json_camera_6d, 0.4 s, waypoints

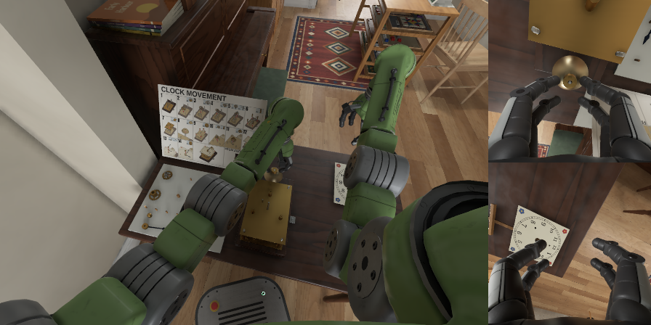R 382 -107 745, 0 57 82, -21 -80 55, 69, tips 18 -43 146, 18 43 147, -18 43 147, -18 -43 147. L 111 11 773, 0 57 82, -100 -1 1, 28, tips 19 22 147, 18 -22 147, -18 -22 147, -18 22 147. Base. Camera 758, 0 -57 -82
{"right": {"position": [0.382, -0.107, 0.745], "rotation": [-0.977, 0.176, -0.122, -0.215, -0.805, 0.553], "gripper": 0.069, "thumb": [0.018, -0.043, 0.146], "index": [0.018, 0.043, 0.147], "middle": [-0.018, 0.043, 0.147], "ring": [-0.018, -0.043, 0.147]}, "left": {"position": [0.111, 0.011, 0.773], "rotation": [-0.011, 0.825, -0.565, -1.000, -0.009, 0.006], "gripper": 0.028, "thumb": [0.019, 0.022, 0.147], "index": [0.018, -0.022, 0.147], "middle": [-0.018, -0.022, 0.147], "ring": [-0.018, 0.022, 0.147]}, "base": [0.000, 0.000, 0.000]}

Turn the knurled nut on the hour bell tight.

{"right": {"position": [0.382, -0.107, 0.744], "rotation": [-0.977, 0.177, -0.122, -0.215, -0.805, 0.553], "gripper": 0.069, "thumb": [0.018, -0.043, 0.146], "index": [0.018, 0.043, 0.147], "middle": [-0.018, 0.043, 0.147], "ring": [-0.018, -0.044, 0.147]}, "left": {"position": [0.096, 0.015, 0.769], "rotation": [0.787, 0.509, -0.350, -0.617, 0.647, -0.447], "gripper": 0.028, "thumb": [0.019, 0.021, 0.147], "index": [0.018, -0.022, 0.147], "middle": [-0.018, -0.022, 0.147], "ring": [-0.018, 0.021, 0.146]}, "base": [0.000, 0.000, 0.000]}
